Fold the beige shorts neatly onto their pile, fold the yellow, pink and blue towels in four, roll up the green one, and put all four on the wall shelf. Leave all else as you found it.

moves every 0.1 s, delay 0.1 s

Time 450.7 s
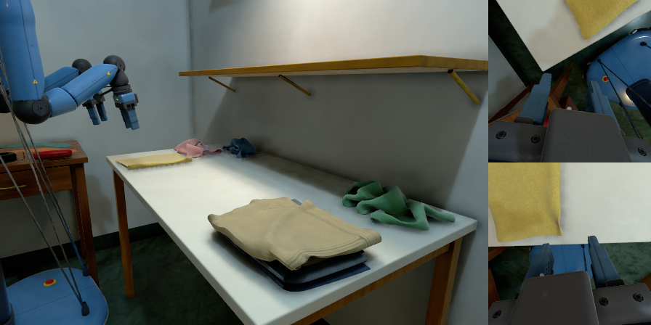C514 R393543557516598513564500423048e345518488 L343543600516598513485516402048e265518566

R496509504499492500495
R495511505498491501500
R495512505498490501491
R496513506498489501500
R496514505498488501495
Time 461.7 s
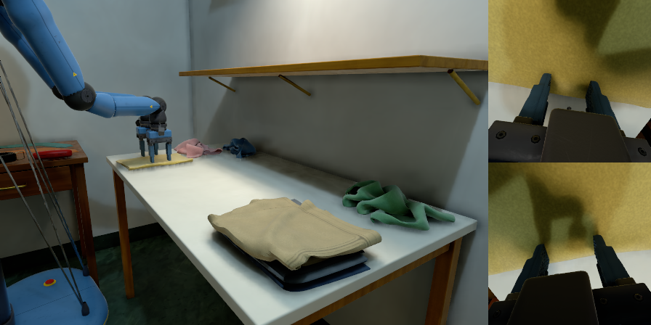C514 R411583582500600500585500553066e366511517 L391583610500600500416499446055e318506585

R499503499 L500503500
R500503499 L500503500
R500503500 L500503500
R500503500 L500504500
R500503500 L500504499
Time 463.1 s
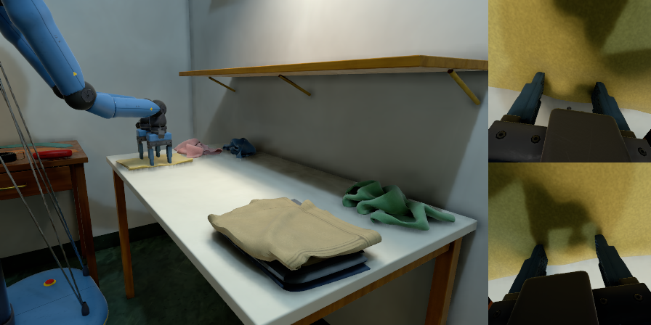C514 R411585582500600500585500553066e366510518 L391585610500600500416500446065e319506585

hold
R500504500
hold
L500503500
hold
R500503500 L500504500
hold
hold
R500504500
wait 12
R500505500
R500504500
hold
hold
hold
hold
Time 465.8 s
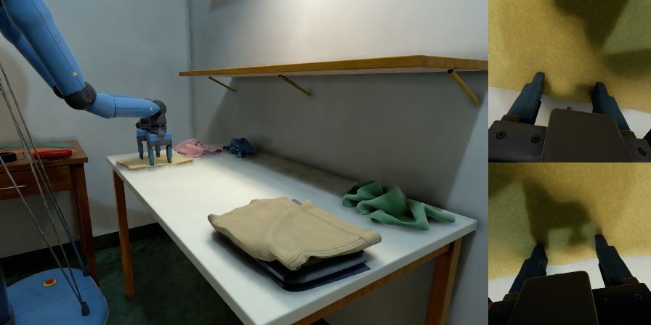C514 R411585582500600500585500553066e366510518 L391585610500600500416500446065e319506585

hold
hold
R500505500
hold
R500504500
hold
hold
hold
hold
R500504500
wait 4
R500504500500500500490 L500503500500500500490
R500504500500500500490 L500504500500500500490
R500504500500500500490 L500504500500500500490
hold
L499504500500500500494
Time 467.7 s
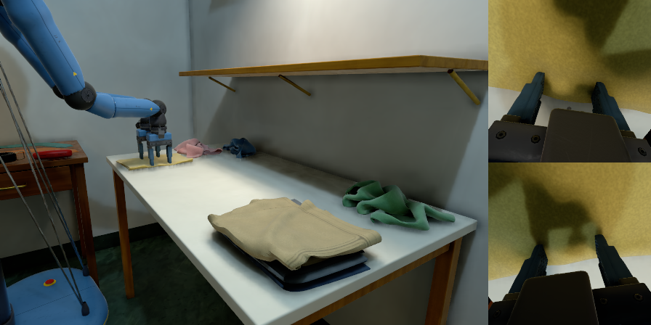C514 R411585582500600500585500553066e366510518 L391585610500600500416500446063e319506585

L499504500500500500503
R500505500500500500493 L499504500500500501494
hold
R500504500 L499505500
R500504500500500500504
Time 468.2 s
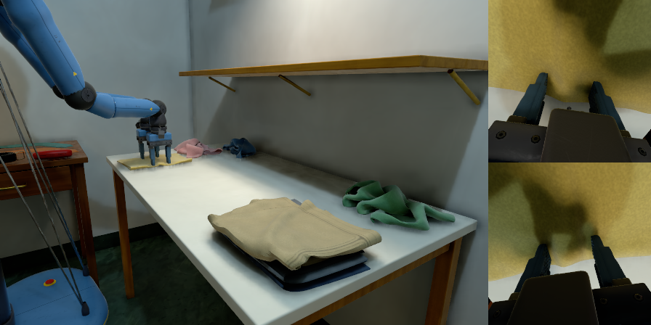C514 R411586582500600500585500553057e366510518 L391585610500600501416500446051e319506585

R500504499500500500510
hold
R500504499500500500490 L500504500499500500492
R500504500499500500490
R500504500499500500490 L499505500
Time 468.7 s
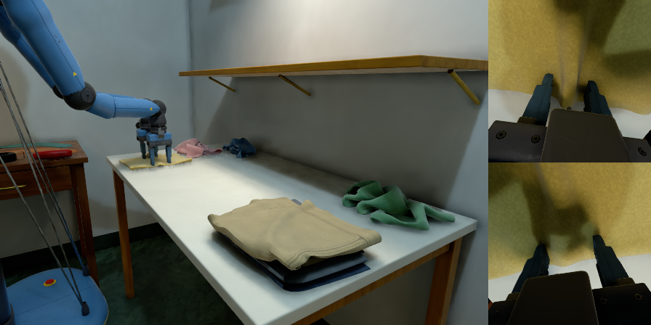C514 R411585582501600501585499553061e366511518 L391585610500600500416500446042e319506585

R500504499500500500490
R500505499500500500494
L499504500
hold
hold
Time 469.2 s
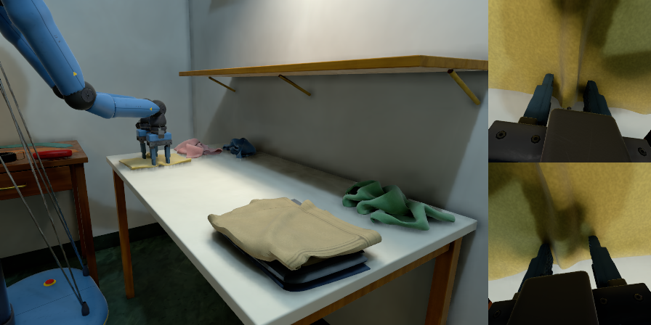C514 R411586582501600500585499553046e366510518 L391585610500600500416500446042e319506585

R500505499500500501492 L499505500500500501492
hold
L499504500
hold
R500505499499500500492 L499504500500500500493
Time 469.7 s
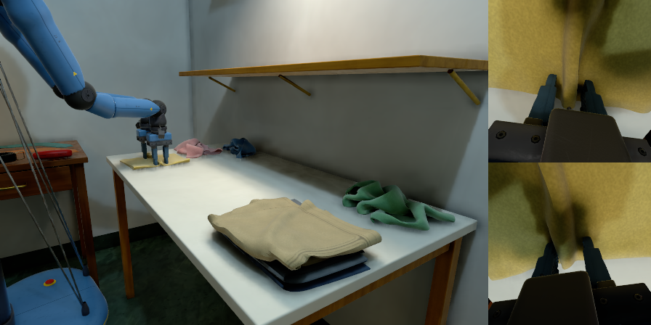C514 R411586582500600500585500553036e366510518 L391585610500600500416500446035e319506585

hold
R500505499500500500492 L499505500500500500490
R500504499 L499505500500500501490
R500504499500500500490 L499505500500500501492
R500505499
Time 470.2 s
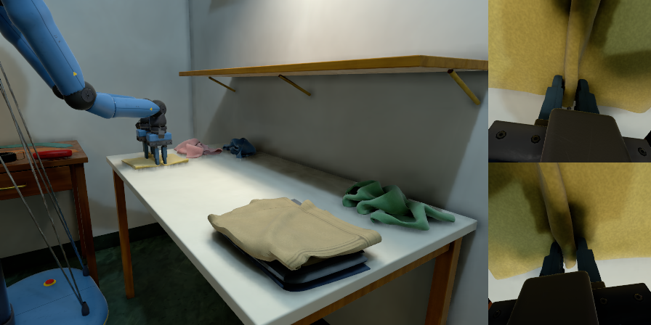C514 R411585582501600500585499553021e366510518 L391585610501600500416501446020e318506585

R500505499499500500494 L498505500500500501492
hold
R500504499500500500494 L498504500500500501494
R500504499500500500494 L498504500499500500494
R500505499499500500495 L498505500499500500494
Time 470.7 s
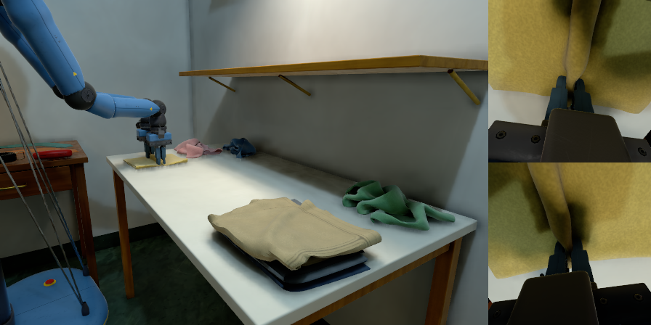C514 R411585582501600500584499554010e366511518 L391585610500600500416501446011e319506585

R500504499499500500495 L498505501500500501500
R500504499500500501495
L498504500
hold
hold
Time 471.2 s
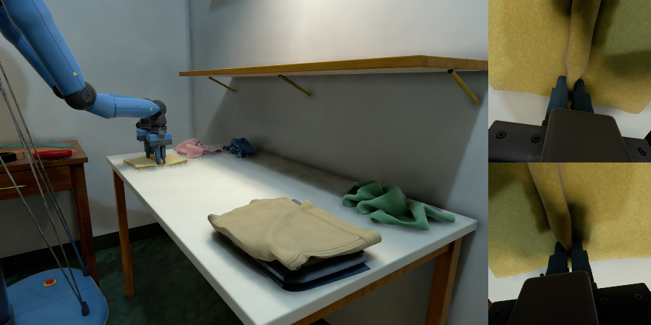C514 R411585582500600501584500554010e366510518 L391585610501600500416501447010e318506585

hold
hold
R500499499499501500500 L498500501
R500493499 L498494501
R500489500 L498489502
R501485500 L499485502
